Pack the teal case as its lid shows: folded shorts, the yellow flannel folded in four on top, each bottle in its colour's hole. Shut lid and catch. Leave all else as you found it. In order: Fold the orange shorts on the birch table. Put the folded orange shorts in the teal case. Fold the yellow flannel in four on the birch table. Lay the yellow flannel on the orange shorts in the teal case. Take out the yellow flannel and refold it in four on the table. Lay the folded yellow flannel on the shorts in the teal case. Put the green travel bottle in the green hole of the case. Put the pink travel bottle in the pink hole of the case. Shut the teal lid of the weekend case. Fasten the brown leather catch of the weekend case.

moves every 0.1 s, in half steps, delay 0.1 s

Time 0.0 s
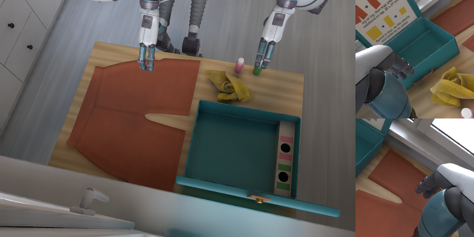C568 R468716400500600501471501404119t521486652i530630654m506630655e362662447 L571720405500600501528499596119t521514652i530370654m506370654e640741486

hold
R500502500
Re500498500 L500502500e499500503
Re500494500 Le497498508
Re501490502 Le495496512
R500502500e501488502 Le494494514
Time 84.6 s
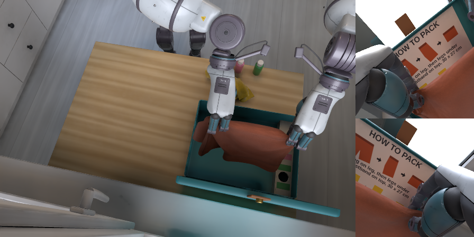C568 R522684317497599483480483404003t519547652i532570654m506571654e435617419 L572685306493598484537518591000t528447652i526425656m506439651e625647445

hold
hold
hold
hold
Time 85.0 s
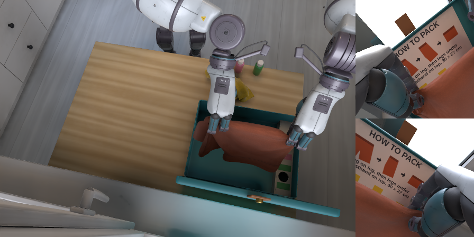C568 R522684317497599483480483404003t519547652i532570654m506571654e435617419 L572685306493598484537518591000t528447652i526425656m506439651e625647445

hold
hold
hold
hold
hold
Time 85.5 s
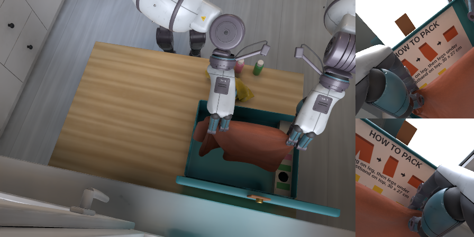C568 R522684317497599483480483404003t519547652i532570654m506571654e435617419 L572685306493598484537518591000t528447652i526425656m506439651e625647445

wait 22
R499506494 L501506493
R500514487498500501500 L500514487
R499526476 L500524478
R498532470498500501500 L499530471497500499500
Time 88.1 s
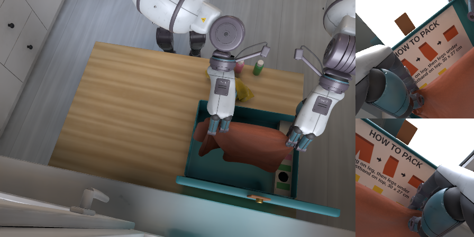C568 R522686316497598483480482404003t519547652i532570654m506571654e436618418 L571686305493598484537518591000t528447652i526425656m506439651e624648444

R500536469496500502500 L497536468
R498538470e516524492 L498536470496498500500
R497538472496500500500 L497534472
R495536473496500500500 L496536475
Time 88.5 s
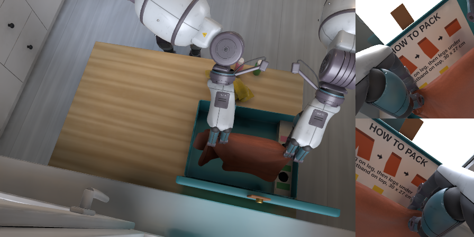C568 R522693309495598482480481404003t519547652i532570654m506572654e439623416 L571693299493598482536519591000t528447652i526425656m506439651e621651440

R495538473496500500500 L495536473496500502500e482518482
R494538471496500500500 L494540471e480516483
R495540473496498500500 L495540473496500500500
R494538476 L495538478496500500500
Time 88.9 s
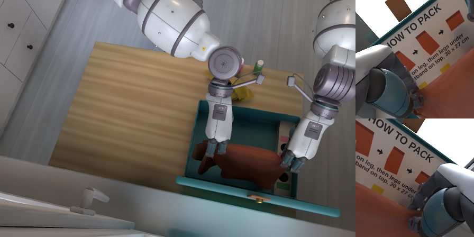C568 R521700304495598479480479404003t519547652i532570654m506572654e441630414 L570700294492598481536521591000t528447652i526425656m506439651e617655436

R494544485496500502500 L497544486
R498546492 L498546492496500502500
R501546502e494536492 L502544499
R502544508e491536491 L505544509500498500500
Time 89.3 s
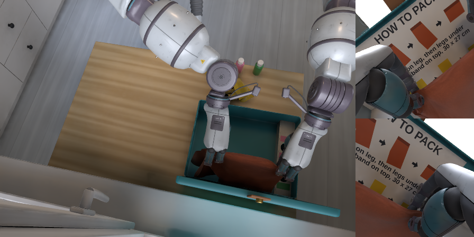C568 R520709300495597477481477405003t520547652i532570654m506572654e442636412 L569709290491597479536523590000t528447652i526425656m506438651e614660434

R503534523504500498500 L505532522504498498500
R508520537508500498500 L508522537507500496500
R509510545508500498500 L509510545507500496500e529484526
R509510547508500498500 L510510546507500496500
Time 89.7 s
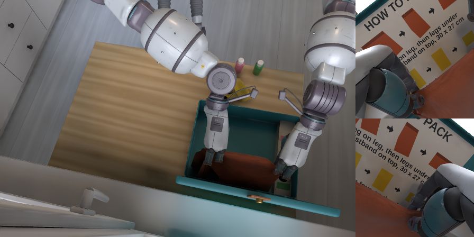C568 R521717303495598479481478404003t520547652i532570654m506572654e440640411 L570717292492598480536521591000t528447652i526425656m506439651e617663436

R507516544508500498500 L509514543508500498500
R507524539510500497500 L508524541510500497500
R507526535510500497500 L508526537510500497500
R507528535511500499500e496502500 L508528537512500496500
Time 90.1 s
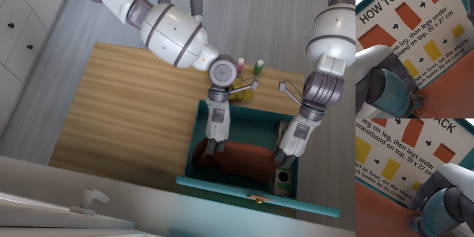C568 R523720313497599485480485403003t520547652i532570654m506572654e437640411 L572720303495599486536515592000t528447652i526425656m506439651e623661441

R507528535511500499500 L507528535510500497500
R508530534511500499500 L507530535509500495500e513500511
R507532530510500497500 L507532532509500495500e511494512
R507536530508500498500 L506534529510500497500
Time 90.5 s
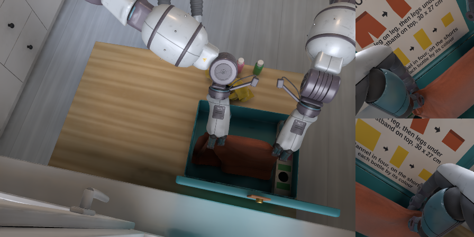C568 R524726319498600491480491402003t520547652i532570654m506572654e436641411 L573726309497600492536509593000t528447652i526425656m506439651e626661444

R503536528508500498500 L505536527510500497500
R505538527508500498500 L507540526510500497500
R504530521508500498500 L506532520
R503522514506500499500 L503522514504500498500
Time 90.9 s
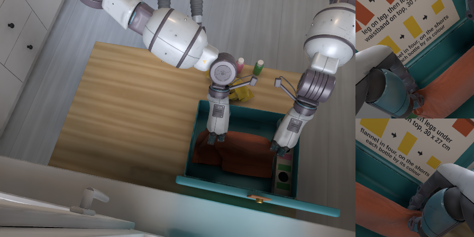C568 R525733326499600497480497402003t520547652i532570654m506572654e435645410 L575733316499600498537502593000t528447652i526425656m506439651e627662446

R502512508 L502512508
L502504504502500499500
hold
hold
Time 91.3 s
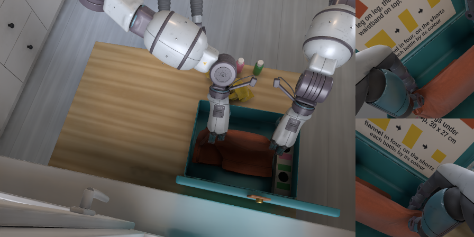C568 R526737328500600500480500402003t520547652i532570654m506572654e435646410 L575737318500600500537500593000t528447652i526425656m506439651e628663446

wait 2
R497492495 L497492495
R497482490497500499500e503486501 L497482490498500501500
R496470484494500501500 L495470482494500501500e495486496
R496464479492500502500 L496466479492500502500
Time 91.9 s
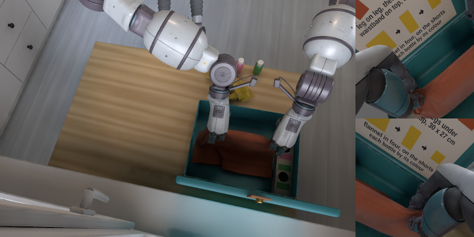C568 R526736328500600500480500402003t520547652i532570654m506572654e435645410 L575736318500600500537500593000t528447652i526425656m506439651e628663446

R495458473492500502500 L493458474493500504500
R493464474494500501500 L493462474495500503500
R494466471494500501500 L493464472492500502500
R494466471492500502500 L492464471492500502500
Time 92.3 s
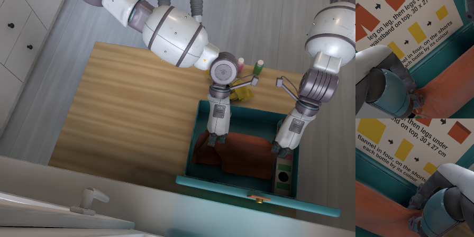C568 R525728322499600494480494402003t520547652i532570654m506572654e436642411 L574728312498600495537505593000t528447652i526425656m506439651e626661444

R494466471492500502500 L494466471492500502500
R495464469492500502500e510488502 L493466470493500504500
R494466467492500502500e509484504 L493468468493500504500
R494468467491500500500 L492468466490500503500
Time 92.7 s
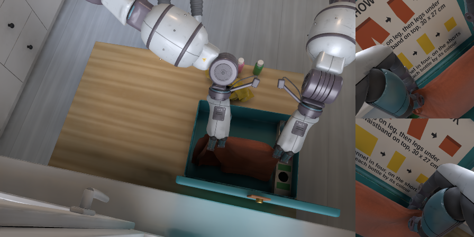C568 R524722317498599490480490403003t520547652i532570654m506572654e437640411 L573722307497600491537510592000t528447652i526425656m506439651e624660442

R493470468489500501500 L493470468490498503500
R493470468489500501500 L493470468490498503500
R494470467490500503500 L492470466490500503500
R493474465490500503500 L495474464490500503500e481496485
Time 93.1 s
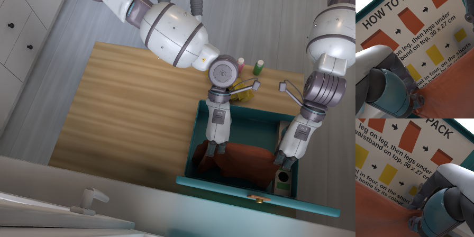C568 R522715309497599483480483403003t520547652i532570654m506572654e438638412 L571715299494599484536517592000t528447652i526425656m506439651e620660439

R492482462490500503500 L493482461490500503500e477500481
R490490458489500501500 L492488459490500503500e474504480
R489496456491500500500t506530487 L491496457491500505500
R490500458492500502500 L493498456493500504500
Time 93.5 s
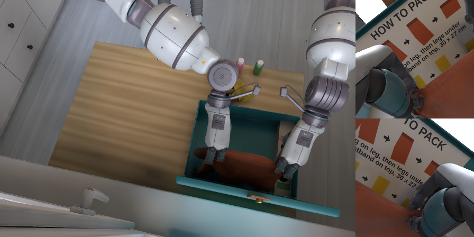C568 R521711301495597477481476405003t520547652i532570654m506572654e441639412 L569711291492597478536523590000t528447652i526425656m506439651e615660435

R492508463492500502500 L492510462492500502500
R495518473e516516496 L494518471
R497528490e508514498 L499528489497498499500
R502530508502500499500e501512497 L502532508504498498500
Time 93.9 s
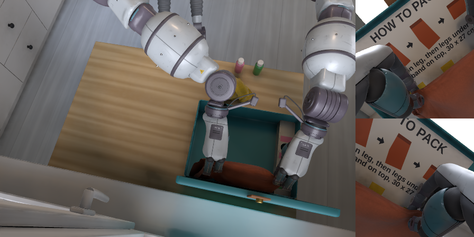C568 R519713293494596473481472406003t520548652i532570654m506572654e444643411 L567713283490596474536528589000t528447652i526425656m506439651e609664430

R505526527506500499500e492506497 L505526527505500497500
R508518537508500498500e487496500 L508518537507500496500
R509516543508500498500e487490500 L509518543508500498500
R509514540508500498500 L508516541508500498500
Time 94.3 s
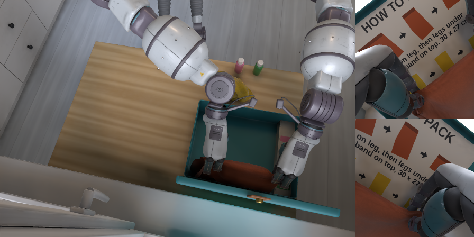C568 R520719297495597476481476405003t520548652i532570654m506572654e443644411 L568719287492597477536524590000t528447652i526425656m506439651e612665432

R507522539510500497500 L508522541508500498500
R508526537510500497500 L508524537507500496500
R507528535508500498500 L507526535508500498500e520490517
R508528534509500500500 L507526535510500497500e516492514
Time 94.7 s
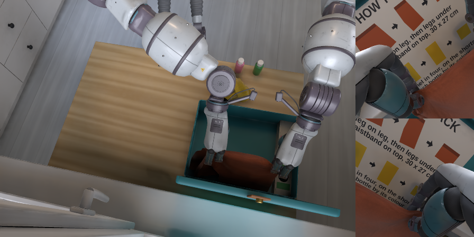C568 R521723305497598482480481404003t520547652i532570654m506572654e440644411 L570723295494598482536519591000t528447652i526425656m506439651e617664437

R507526535509500500500 L507526535508500498500e516498510
R507530535508500498500 L508532534507500496500
R505528531508500498500 L507530532507500496500
R507530530508500498500 L505528531508500498500
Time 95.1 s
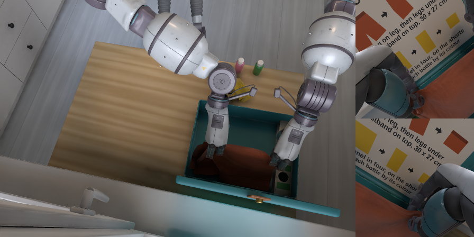C568 R523729313497599487480487403003t520547652i532570654m506572654e439645410 L571729302496599487536513592000t528447652i526425656m506439651e621664440

R507534532508500498500e497508499 L505532531510500497500
R507534530508500498500e497508499 L507532530508500498500
R506526524508500498500e499508498 L506526524505500497500
R502520517506500499500e497508499 L505522518505500497500
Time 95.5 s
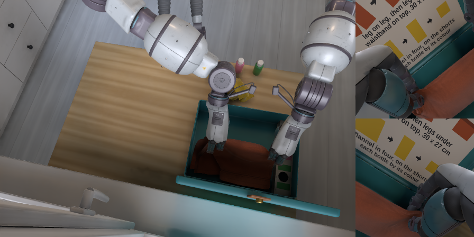C568 R524735319499600492480492402003t520547652i532570654m506572654e438647410 L572735309498600493537508593000t528447652i526425656m506439651e624664442

R503510510 L502510508
R501500502
hold
hold
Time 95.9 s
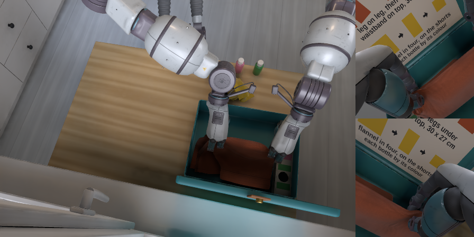C568 R525738321499600495480495402003t520547652i532570654m506572654e437648410 L573738311499600495537505593000t528447652i526425656m506439651e625665443

L500500500
hold
hold
hold
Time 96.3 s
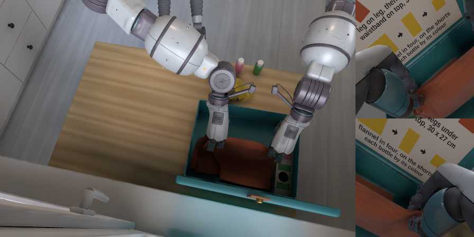C568 R525738321499600495480495402003t520547652i532570654m506572654e437648410 L573738311499600495537505593000t528447652i526425656m506439651e625665443

R501504506502500499500 L501504506503500501500
R502512513506500499500 L502512513506500499500
R504522521508500498500 L504522521510500497500
R506526524511500499500 L504528525512500496500
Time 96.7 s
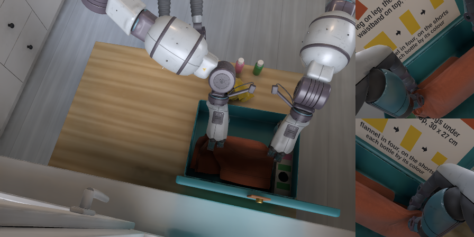C568 R525739323499600497480497402003t520547652i532570654m506572654e437649410 L573739313499600497537503593000t528447652i526425656m506439651e625665443

R506530529513500498500 L506530529512500496500
R506528529514500497500 L506530529511500495500
R506528529513500495500e499510498 L507530530512500494500
R506528529512500496500e497510499 L505528531513500495500
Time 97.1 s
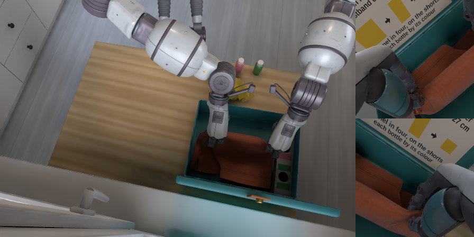C568 R527746329501600506480506402003t520547652i532570654m506571654e437652409 L575746319502600505537494593000t528447652i526425656m506439651e625666444

R504528529513500498500 L505528531513500495500
R505530531514500497500 L507530530513498495500e501498502
R507526530514500497500 L507528530513498495500e500496500
R505528531514500497500 L507526530513500495500e500498500
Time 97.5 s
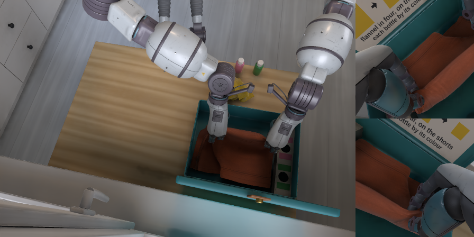C568 R528752336503599515480515403003t520547652i532569653m506571654e436655409 L576752326505599514536485592000t528447652i526425656m506439651e626666444

R505526531513500498500 L506528533513500495500
R507526532514500497500 L505526531513500495500
R507526532514500497500 L505526531513500495500t498471486
R507528532514500497500 L505526531513500495500
